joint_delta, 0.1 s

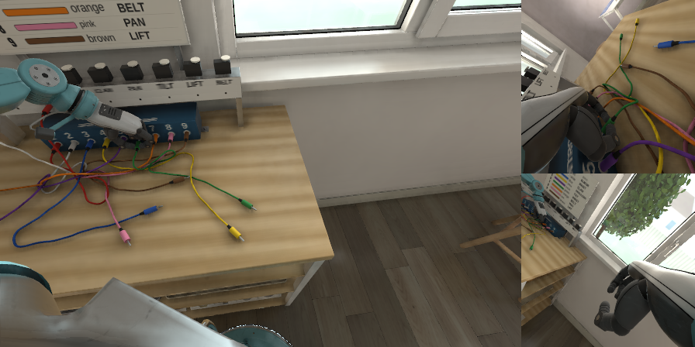R joints 82 96 -46 126 115 -56 -5, 433 -303 255, 16 23 -96, 76 59 27, 10, tips 17 29 106, 18 65 107, 6 44 74. L joints 100 92 -102 93 123 -55 -76, 443 485 21, 9 8 -99, -50 87 2, 1, tips 19 -35 106, 19 -57 108, 7 -45 62. Torso joints 202. Base. Camera 183 28 447, 56 23 -79, 38 -92 0

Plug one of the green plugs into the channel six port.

R500500500500500500500501t500500500i500500500m500500500 L500501500502498501501499t501494497i501505496m500500500 B500500500
